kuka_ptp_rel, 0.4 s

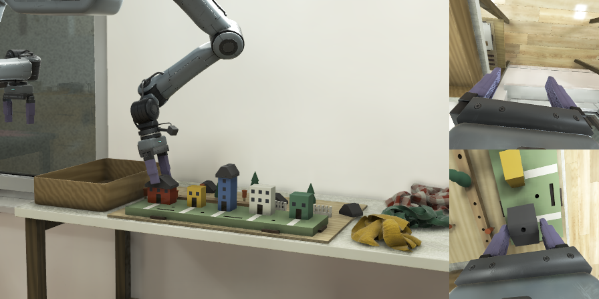R joints 48 28 -121 103 -65 -50 81, 168 -211 108, -1 -26 -97, -100 1 0, 64. L joints -14 15 7 110 66 -108 -75, 300 420 239, 0 0 -100, 11 99 0, 94. Torso joints 703. Base. Camera -1746 -1240 517, 91 39 -15, 40 -92 1

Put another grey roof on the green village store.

R: PTP_REL {A1 1.96, A2 2.14, A3 4.42, A4 4.57, A5 -6.61, A6 3.52, A7 11.69}
R: GRIP(71.0)
